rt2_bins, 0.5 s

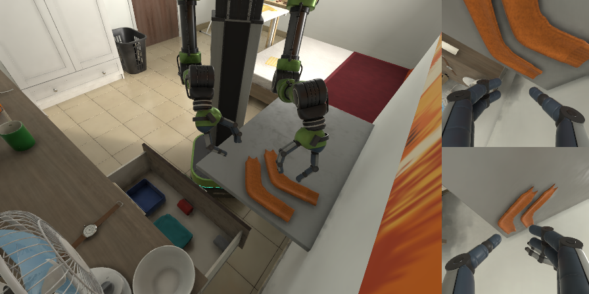R 579 -44 969, 34 67 -66, -65 67 35, 46, tips 0 -32 146, 12 31 147, -12 31 146. L 682 138 969, 47 -39 -79, 33 91 -25, 46, tips 0 32 146, 12 -31 147, -12 -31 147. Base. Camera 1072 -115 1487, -68 6 -73, 1 100 7

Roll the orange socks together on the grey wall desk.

0 124 150 117 84 130 178 163 128 128 128 128 128 128 128 128 128 144 125 118 152 143 103 163 128 128 128 128 128 128 128 128 128 128 128 128
